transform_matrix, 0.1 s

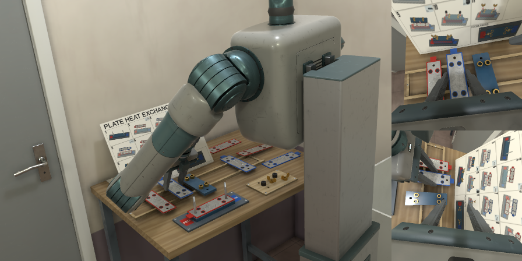R 600 -141 160, 38 28 -88, 91 -30 30, 68. L 555 -9 51, 45 -9 -89, -21 -98 0, 55. Base. Camera -593 990 864, 66 -66 -37, -73 -68 -9
right matrix: 0.183 0.908 0.378 0.600 0.914 -0.299 0.275 -0.141 0.363 0.295 -0.884 0.160; gripper: 0.068
left matrix: 0.869 -0.209 0.449 0.555 -0.187 -0.978 -0.092 -0.009 0.459 -0.004 -0.889 0.051; gripper: 0.055
base: 0.000 0.000 0.000

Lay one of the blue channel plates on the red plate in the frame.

right matrix: 0.183 0.908 0.378 0.600 0.914 -0.299 0.274 -0.141 0.362 0.295 -0.884 0.160
left matrix: 0.827 -0.366 0.427 0.542 -0.327 -0.931 -0.163 -0.009 0.457 -0.005 -0.889 0.072; gripper: 0.042
